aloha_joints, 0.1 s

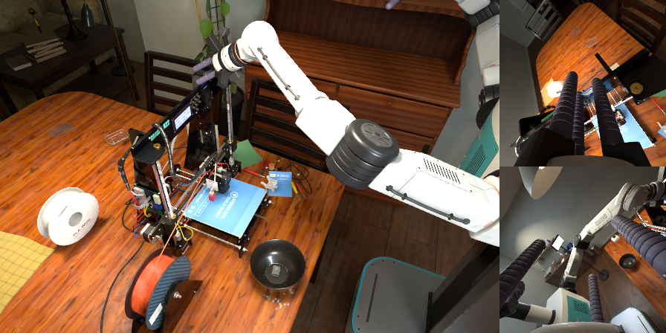R joints 152 68 65 105 14 -57 145, 492 -142 749, 19 98 -7, 98 -19 2, 116. L joints 112 19 81 60 54 67 1, 920 90 500, 81 -5 -58, -31 -88 -37, 28. Torso joints 743. Camera 406 848 1003, 30 -65 -70, -91 -42 0
[1.955, 0.328, 1.417, 1.041, 0.945, 1.162, 0.019, 0.24, 2.659, 1.192, 1.135, 1.839, 0.241, -0.996, 2.526, 1.00, 0.743]

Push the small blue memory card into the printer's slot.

[1.968, 0.298, 1.384, 1.024, 0.931, 1.188, -0.013, 0.16, 2.658, 1.192, 1.135, 1.838, 0.242, -0.997, 2.526, 1.00, 0.743]
